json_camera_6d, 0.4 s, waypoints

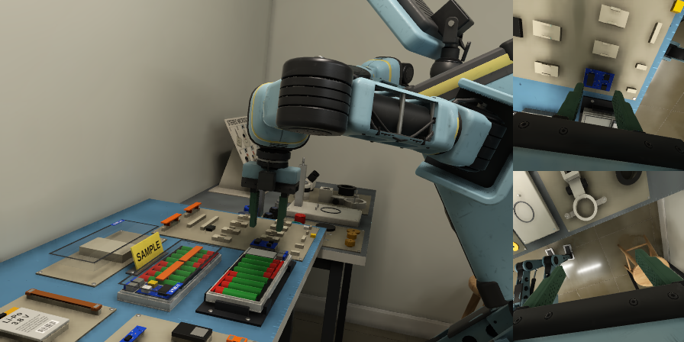R 461 -124 1650, -9 98 18, 40 -13 91, 110. L 21 107 994, -9 98 18, 96 14 -25, 46. Base. Camera 341, 9 -98 -18
{"right": {"position": [0.461, -0.124, 1.650], "rotation": [-0.912, -0.156, 0.380, 0.400, -0.132, 0.907], "gripper": 0.110}, "left": {"position": [0.021, 0.107, 0.994], "rotation": [0.270, -0.149, 0.951, 0.958, 0.137, -0.251], "gripper": 0.046}, "base": [0.000, 0.000, 0.000]}

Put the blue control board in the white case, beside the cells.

{"right": {"position": [0.461, -0.125, 1.650], "rotation": [-0.912, -0.157, 0.380, 0.400, -0.131, 0.907], "gripper": 0.110}, "left": {"position": [0.016, 0.138, 1.005], "rotation": [0.270, -0.153, 0.951, 0.958, 0.140, -0.249], "gripper": 0.046}, "base": [0.000, 0.000, 0.000]}
